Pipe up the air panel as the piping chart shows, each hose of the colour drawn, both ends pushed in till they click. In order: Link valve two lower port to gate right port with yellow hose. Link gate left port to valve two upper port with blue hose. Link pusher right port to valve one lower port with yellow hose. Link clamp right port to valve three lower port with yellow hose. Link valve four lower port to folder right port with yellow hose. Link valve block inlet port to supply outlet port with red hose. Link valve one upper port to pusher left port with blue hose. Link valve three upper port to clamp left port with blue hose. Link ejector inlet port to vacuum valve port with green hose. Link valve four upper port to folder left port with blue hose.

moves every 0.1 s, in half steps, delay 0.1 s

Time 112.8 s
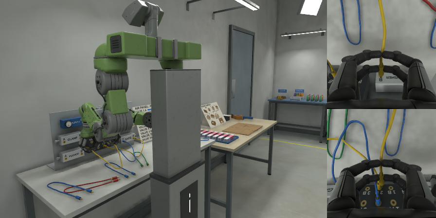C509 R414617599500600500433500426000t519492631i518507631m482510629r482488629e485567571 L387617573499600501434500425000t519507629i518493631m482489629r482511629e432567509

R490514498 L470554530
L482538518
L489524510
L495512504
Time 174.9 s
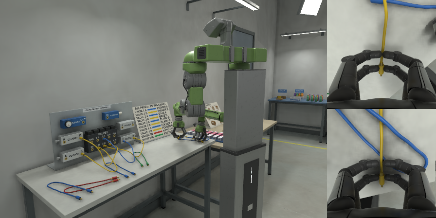C509 R575645700493599510583500555005t519489631i518510630m482513631r482487631e624575632 L531632687500600500598500478000t518509631i518493631m482488630r482512630e541556611

Rt500504500i500495500
Rt500504500i500495500
Rt500504500i500495500
Rt500505499i500494499
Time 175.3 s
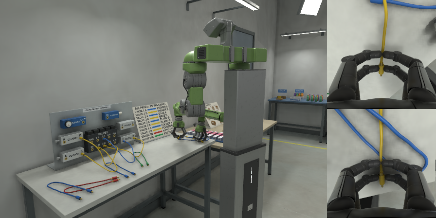C509 R575645700493599510583500555000t519491632i518507631m482515631r482486630e624575632 L531632687500600500598500478000t518509631i518493631m482488630r482512630e541556611

Rt500504496i500493495m500494497r500506497
Rt500513490i500480485m500481489r500519489
Rt500520483i500471474m500472479r500528479
Rt500522481i500469471m500471477r500529477
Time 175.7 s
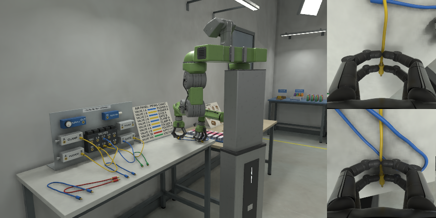C509 R575645700493599510583500555000t519492632i518507631m482512629r482488629e624575632 L531632687500600500598500478000t518509631i518493631m482488630r482512630e541556611

hold
hold
hold
hold
hold
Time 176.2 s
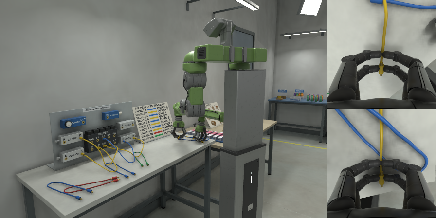C509 R575645700493599510583500555000t519492632i518507631m482511629r482488630e624575632 L531632687500600500598500478000t518509631i518493631m482488630r482512630e541556611

hold
hold
R499498498499500498500
R499494498496500497500
R499482498490500494500
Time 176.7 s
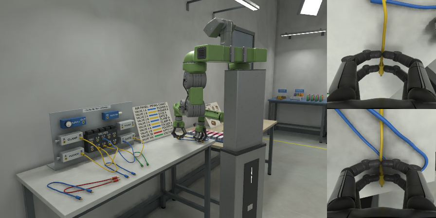C509 R575644700494599509583500555000t519492632i518507631m482511629r482488630e624575632 L531632687500600500598500478000t518509631i518493631m482488630r482512630e541556611

R500470500484500490500
R498462501487500491500
R500462500493500495500
R501474497t499522481
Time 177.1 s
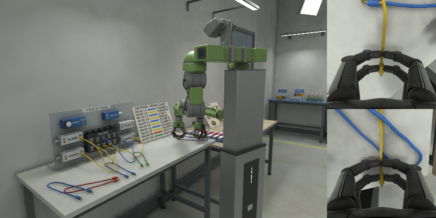C509 R574638701500600501583500555000t519492632i518507631m482511629r482488630e620571637 L530632687500600500598500478000t518509631i518493631m482488630r482512630e541556611

R501488497
hold
hold
Rt500522481
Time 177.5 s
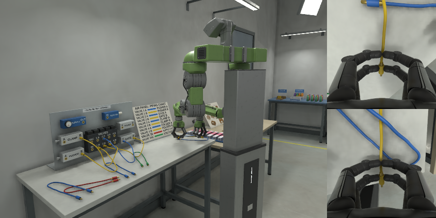C509 R575636700500600500583500555000t518492632i518507631m482511629r482488630e620570638 L531632687500600500598500478000t518509631i518493631m482488630r482512630e541556611

R501500497 L501500497500498500500
R500504491 L504508489500494500500
R498508483i500468471r500530476 L507518477500490500500
R498512472 L509530464500484500500
R498514463500498500500 L509534454500482500500
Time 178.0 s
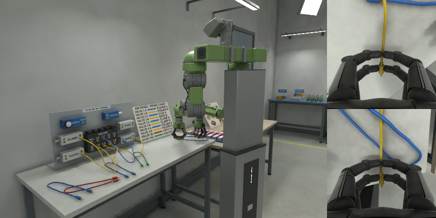C509 R574638698500600500583500555000t519492632i518507631m482511629r482488630e621571636 L531635684500600500599500484000t518509631i518493631m482488630r482512630e542558608

R496510451500496500500m500471477 L503526438500488500500
R494504436500492500500t500523480 L497510430
R492500428500490500500 L492502424
R492500428498490501500 L491500422
